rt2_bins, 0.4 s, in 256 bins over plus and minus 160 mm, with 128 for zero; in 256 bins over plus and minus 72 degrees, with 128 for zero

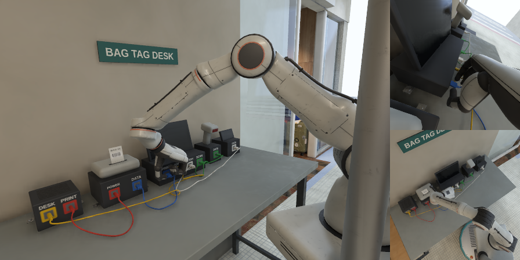R 556 409 885, 20 9 -97, 42 -91 1, 15, tips 25 41 155, 25 92 156, 8 62 105, -14 57 94, -30 56 84. Base. Camera -297 494 1268, 95 -23 -20, -24 -97 -5

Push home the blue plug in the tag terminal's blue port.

0 128 128 126 128 128 128 230 128 130 128 128 127 128 128 128 128 128 128 128 128 128 128 128 128 128
